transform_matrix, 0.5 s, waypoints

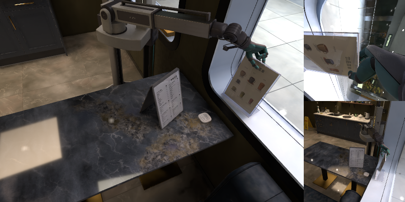R 243 943 414, 46 61 -64, -81 59 -3, 26, tips 14 28 122, 24 68 123, 6 69 123, -9 32 79, -18 32 70. Camera 1211 704 1024, -64 -22 -74, -36 93 3
matrix: -0.361 -0.809 0.464 0.243 -0.532 0.587 0.610 0.943 -0.766 -0.027 -0.642 0.414; gripper: 0.026; thumb: 0.014 0.028 0.122; index: 0.024 0.068 0.123; middle: 0.006 0.069 0.123; ring: -0.009 0.032 0.079; little: -0.018 0.032 0.070

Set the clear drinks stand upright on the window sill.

matrix: -0.361 -0.809 0.464 0.231 -0.532 0.587 0.610 0.931 -0.766 -0.027 -0.642 0.455; gripper: 0.031; thumb: 0.015 0.025 0.122; index: 0.024 0.069 0.123; middle: 0.006 0.071 0.123; ring: -0.009 0.031 0.078; little: -0.018 0.033 0.071
